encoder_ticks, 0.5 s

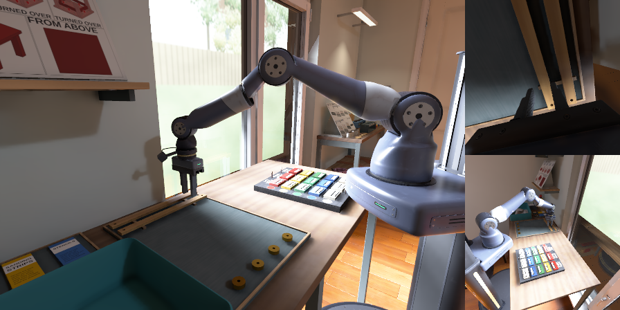R joints 21 74 41 0 65 -64, 651 -229 63, -1 0 -100, 69 -73 0, 34. Torso joints 577. Base. Camera 603 597 395, -12 -96 -24, -99 13 -1
2288,2895,2514,2044,2786,1316,34,577,0,0,2048

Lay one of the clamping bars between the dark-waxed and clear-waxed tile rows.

2286,2922,2481,2045,2789,1318,34,578,0,0,2048
